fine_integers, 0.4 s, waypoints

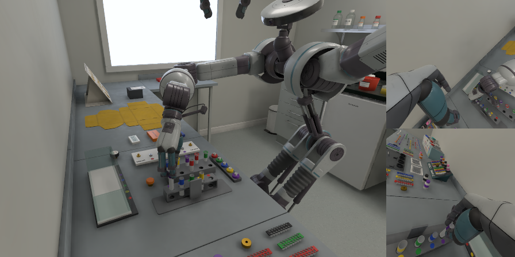R 671 383 114, 2 7 -100, 42 91 7, 5, tips 21 45 153, 34 71 154, 9 70 154. L 534 427 583, 0 0 -100, -100 0 0, 36, tips 21 -19 153, 22 -97 154, 8 -54 93. Base. Camera 704 1021 544, -15 -90 -40, -99 16 1
67147,38272,11414,6666,30599,1091,464,2143,4527,15260,3394,7071,15425,902,6990,15393,53417,42736,58279,22198,-22204,-29,3645,2143,-1876,15316,2170,-9679,15443,830,-5444,9294,0,0,0

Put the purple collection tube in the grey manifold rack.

67131,38251,7700,6678,30594,1170,0,2246,5524,14960,3270,6513,15240,875,6540,15191,53394,42703,58316,22200,-22206,-32,3659,2121,-1883,15314,2173,-9706,15443,827,-5446,9222,-4,0,-1
